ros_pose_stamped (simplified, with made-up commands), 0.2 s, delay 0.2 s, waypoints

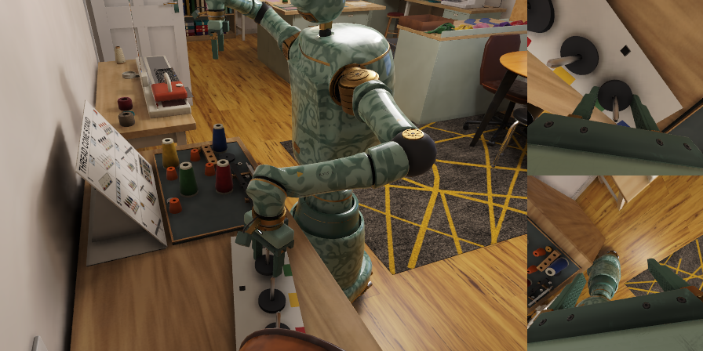R 360 -384 295, 0 0 -100, -34 -94 0, 110. L 412 519 52, 0 0 -100, 43 -90 0, 57. Base. Camera 581 1083 666, -23 -81 -54, -96 26 1
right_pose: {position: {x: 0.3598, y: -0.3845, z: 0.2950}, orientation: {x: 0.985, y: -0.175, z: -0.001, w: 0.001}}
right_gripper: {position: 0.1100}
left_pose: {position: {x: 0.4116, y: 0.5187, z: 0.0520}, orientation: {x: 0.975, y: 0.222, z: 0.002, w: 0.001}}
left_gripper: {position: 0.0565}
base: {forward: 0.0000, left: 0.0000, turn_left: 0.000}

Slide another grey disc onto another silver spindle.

right_pose: {position: {x: 0.3596, y: -0.3843, z: 0.2953}, orientation: {x: 0.985, y: -0.175, z: -0.001, w: 0.001}}
left_pose: {position: {x: 0.4124, y: 0.5184, z: 0.0327}, orientation: {x: 0.974, y: 0.228, z: 0.002, w: -0.001}}
left_gripper: {position: 0.0465}
base: {forward: 0.0000, left: 0.0003, turn_left: 0.000}
